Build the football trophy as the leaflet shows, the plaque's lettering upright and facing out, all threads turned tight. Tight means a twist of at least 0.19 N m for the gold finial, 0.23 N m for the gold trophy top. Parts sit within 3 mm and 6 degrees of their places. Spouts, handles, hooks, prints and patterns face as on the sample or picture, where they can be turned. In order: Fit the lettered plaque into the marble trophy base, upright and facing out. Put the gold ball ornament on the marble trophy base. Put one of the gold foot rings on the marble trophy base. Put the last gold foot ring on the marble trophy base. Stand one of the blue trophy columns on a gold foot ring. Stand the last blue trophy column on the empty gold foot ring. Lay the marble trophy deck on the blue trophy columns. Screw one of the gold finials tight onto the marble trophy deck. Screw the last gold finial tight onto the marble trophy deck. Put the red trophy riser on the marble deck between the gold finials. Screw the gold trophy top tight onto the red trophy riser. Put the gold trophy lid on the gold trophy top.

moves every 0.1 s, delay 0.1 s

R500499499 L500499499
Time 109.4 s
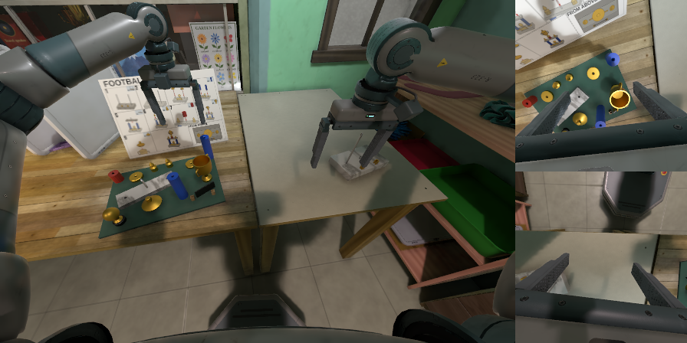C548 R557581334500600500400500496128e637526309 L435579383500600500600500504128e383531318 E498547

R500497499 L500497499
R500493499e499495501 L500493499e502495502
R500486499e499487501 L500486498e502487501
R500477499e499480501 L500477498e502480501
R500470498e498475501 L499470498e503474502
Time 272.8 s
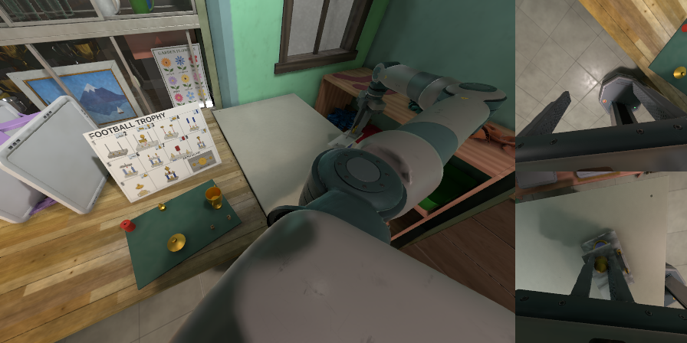C550 R622627427500600500511500401026e620549343 L376576205500600500522500598128e376533124 E445550

hold
hold
R500502498500510500500
R500502498500518500500
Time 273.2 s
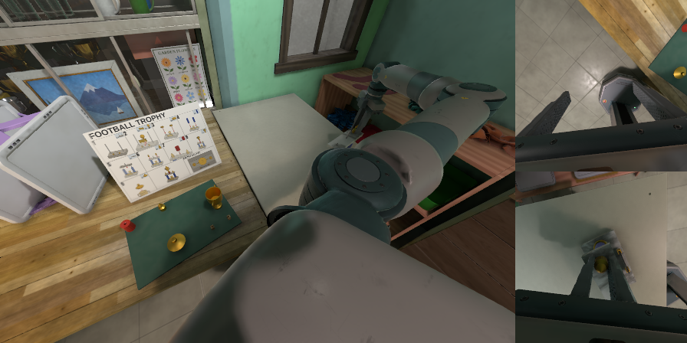C550 R622627427500600500509500400026e620549343 L376576205500600500522500598128e376533124 E445550

R500502498500519500500
hold
hold
hold
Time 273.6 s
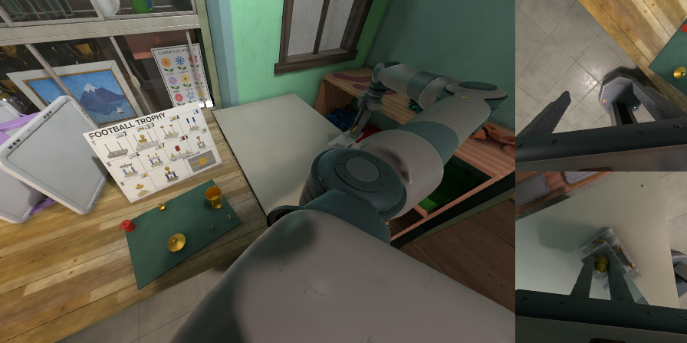C550 R622627427500600500493500400026e620548343 L376576205500600500522500598128e376533124 E445550

hold
hold
R500502498500522500500e501501497
R500502498500540500500
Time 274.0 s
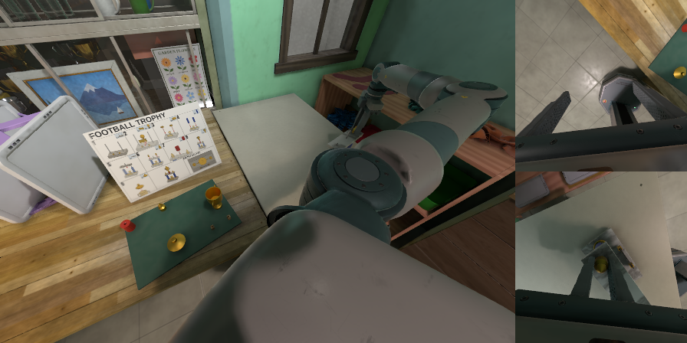C550 R622627427500600500492500400026e620548343 L376576205500600500522500598128e376533124 E445550

R500502498500540500500
R500502498500527500500
hold
hold
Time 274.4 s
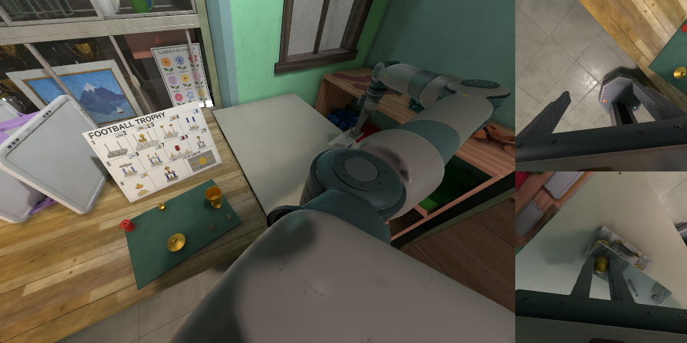C550 R622626427500600500460500409026e620547343 L376576205500600500522500598128e376532124 E445550

hold
hold
R501500498
R501499498500502500511
hold
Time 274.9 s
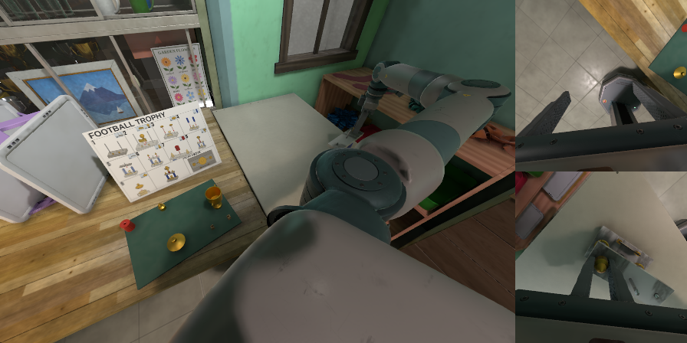C550 R622626427500600500456500410026e620547343 L376576205500600500522500598128e376532124 E445550

hold
R500498498
R500496498
R500486498e502499499
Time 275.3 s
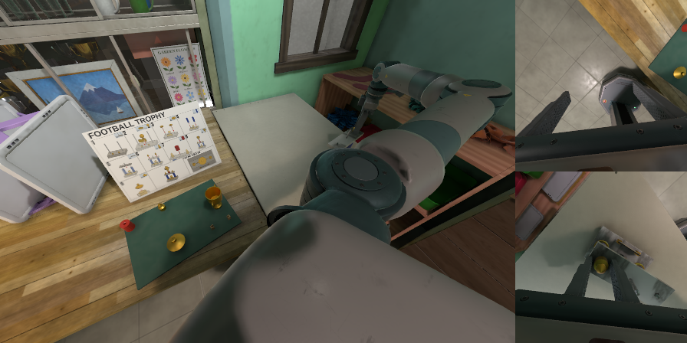C550 R622626427500600500455500411037e620547342 L376576205500600500522500598128e376532124 E445550

R499473498500500500508e501496497
R491456495500498500500e503490495
R480446491500495500500e505485491
R461452483500490500500e507485489
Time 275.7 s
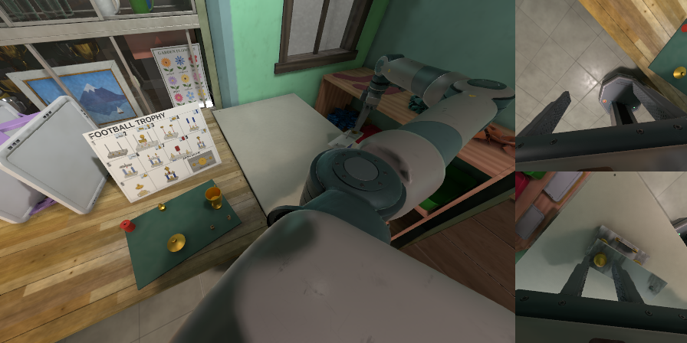C550 R620619426500600500456500410045e621546342 L376576205500600500521500598128e376533123 E445550

R443466477500485500500e508492487
R429485472500481500500
R422499470500479501500
R419509468499478501500
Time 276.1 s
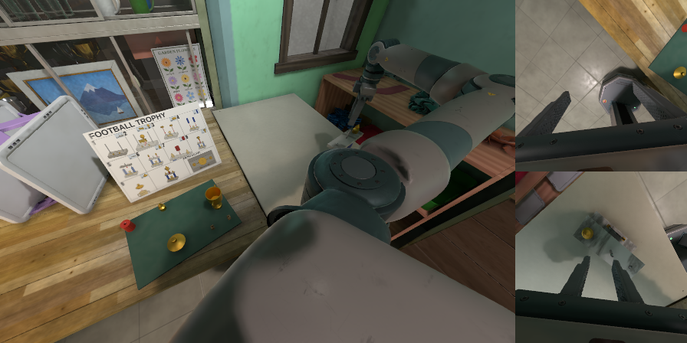C550 R604609420501600501470501405045e623543338 L376576205500600500521500598128e376533124 E445550

R418513468499478501500e497503505
R418514467499478501500e495506509
R417515467499478501500e491506515
R417514467499478501500e487505521
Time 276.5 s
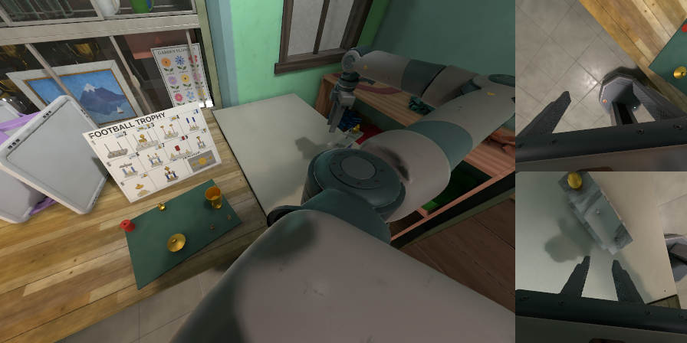C550 R582612412501600501489501401045e623543338 L376576205500600500522500598128e376533124 E445550

R417515467499478501500e483504526
R417514468499478501500e479505531
R418514468499478501500
R418514468499478501500
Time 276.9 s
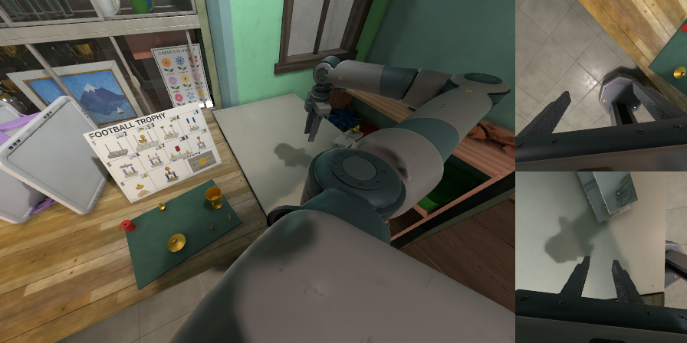C550 R557617403501600500512500401045e619545345 L376577205500600500522500598128e376533124 E445550

R418514468500478501500
R419514467500478501500
R419514467500478501500
R419514467499478501500
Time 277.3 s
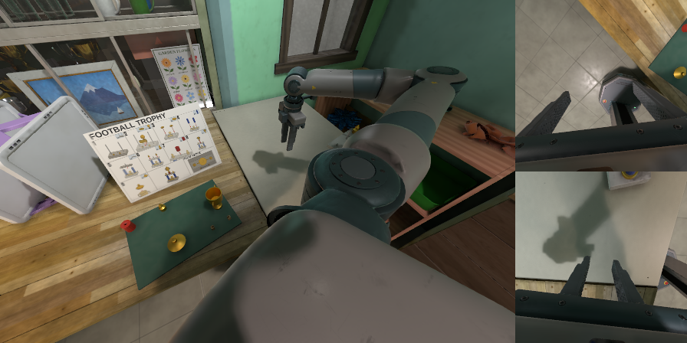C550 R529622392501600501538500407045e608545357 L377577205500600500521500598128e376533123 E445550

R419514468499478501500
R419513468499478501500
R419513468500479501500
R419513468500479501500
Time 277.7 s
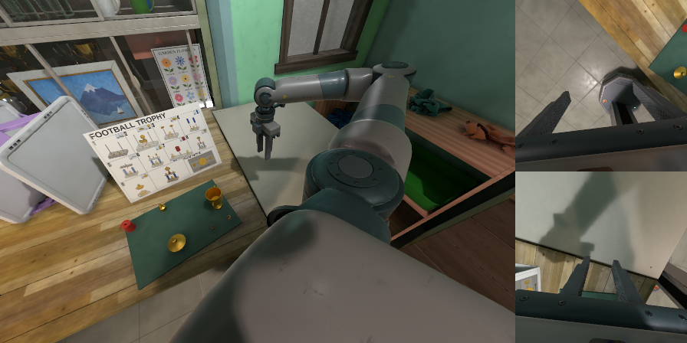C550 R507626383501600500556500417045e590547372 L377577205500600500522500598128e376533123 E445550

R419514469500479501500
R419514468500478501500e412514531
R419513469500478501500e411512526
R419513468500478501500e409510520
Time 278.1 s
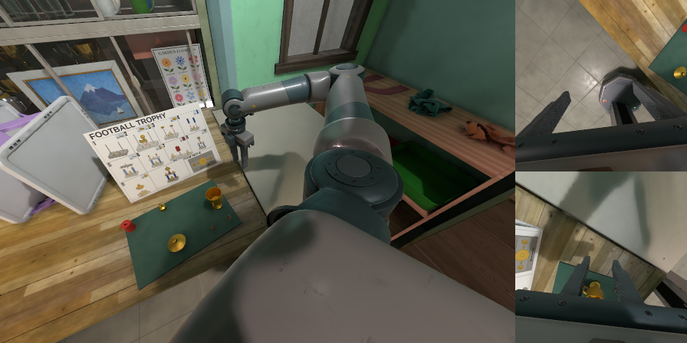C550 R479631373501600500575500434045e566552383 L377577205500600500522500598128e377533123 E445550

R419513469500478501500
R419513469500478501500
R420513469500479501500
R420514468500479501500
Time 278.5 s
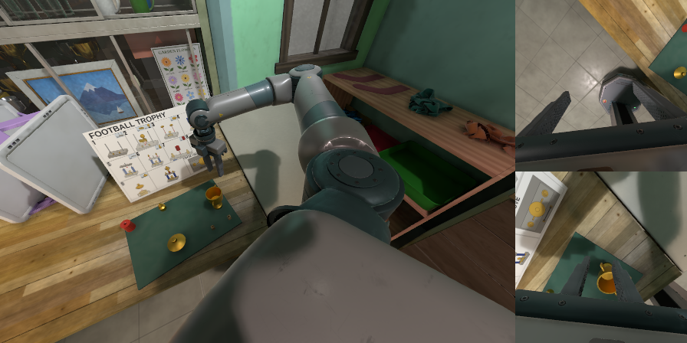C550 R454635363500600500589500454045e538555389 L377576205500600500522500598128e377533123 E445550

R420513468500479501500e410510489
R419513468500478501500e413510484
R420513469500478501500
R420514469501478501500
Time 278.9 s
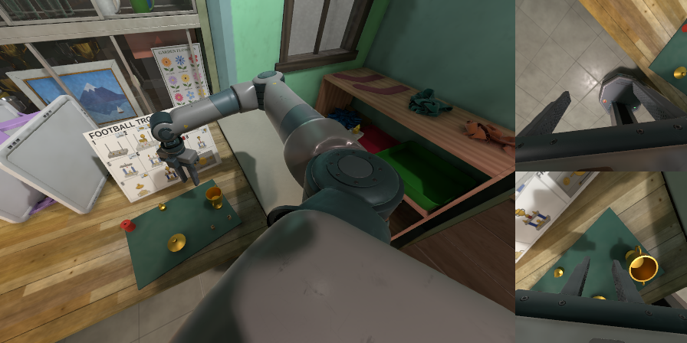C550 R430639354501600499597499475045e511558386 L377576205500600500522500598128e377533123 E445550

R422517470501479501500
R427524472501480501500
R436531476500483501500
R454536483500488501500
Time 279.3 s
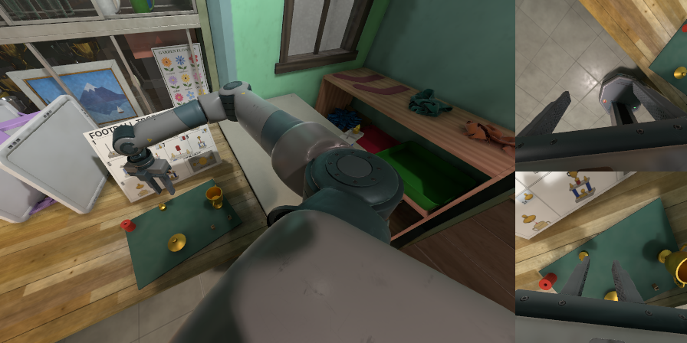C550 R406645344501600500600499497045e486562377 L377576205500600500522500598128e377533123 E445550

R472534490500492501500
R488525496
hold
hold
